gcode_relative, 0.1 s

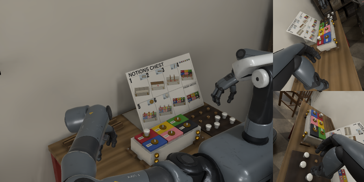R 496 -398 159, 1 0 -100, 34 94 0, 40, tips 17 19 123, 26 75 125, 6 75 125, -13 40 66. L 438 260 209, 1 0 -100, -52 85 0, 66, tips 17 -6 124, 27 -88 125, 6 -88 125, -13 -40 67. Base. Camera -333 623 936, 73 -47 -50, -54 -84 0

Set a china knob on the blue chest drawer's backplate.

T1 G91 G1 X-2.0 Y-20.8 Z-4.1 A-0.2 B0.1 C0.8 S40.1
T2 G91 G1 X0.0 Y0.0 Z0.0 A0.0 B0.0 C0.0 S65.8
